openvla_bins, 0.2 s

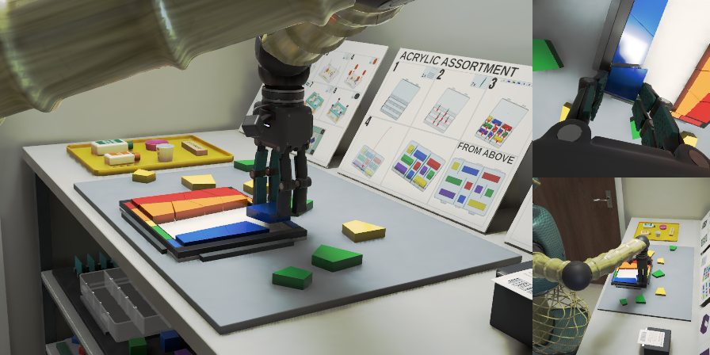R 20 32 1068, -3 96 28, -58 -24 78, 50. Base. Camera 1236, 3 -96 -27

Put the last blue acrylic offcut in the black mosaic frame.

128 137 130 128 128 128 92 128 128 128
